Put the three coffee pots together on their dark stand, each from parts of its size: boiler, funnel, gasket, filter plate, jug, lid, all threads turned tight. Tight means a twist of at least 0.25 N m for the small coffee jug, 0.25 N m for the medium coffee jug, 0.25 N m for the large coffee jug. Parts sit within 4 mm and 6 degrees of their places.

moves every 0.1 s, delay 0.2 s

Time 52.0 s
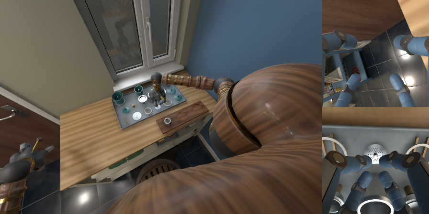C556 R498694387500600500404500527025t500478679i522500679m500522679r478500679e598613358 L315675275437571532567529568090t500555679i554500679m500445679r446500679e387638153 E471557

R500517499
R500522499
R501524499
R501520499
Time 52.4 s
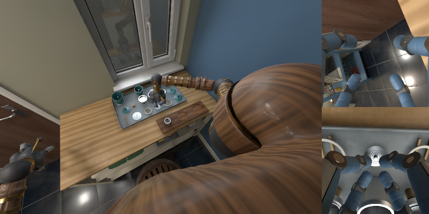C556 R498699387500600500404500527025t500478679i522500679m500522679r478500679e597616356 L315675275437571532567529568090t500555679i554500679m500445679r446500679e387638153 E471557

R501514499
R501508499
hold
hold
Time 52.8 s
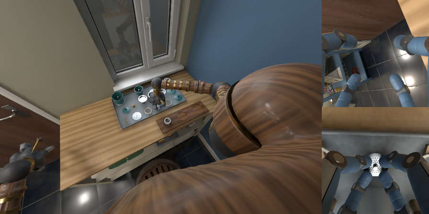C556 R498707387500600500404500527024t500478679i522500679m500522679r478500679e596619355 L315675275437571532567529568090t500555679i554500679m500445679r446500679e387638153 E471557

hold
Rt500502500i498500500m500498500r502500500
Rt500504500i496500500m500495500r504500500
Ri496500500r504500500
Rt500504501i496500501m500496501r504500501
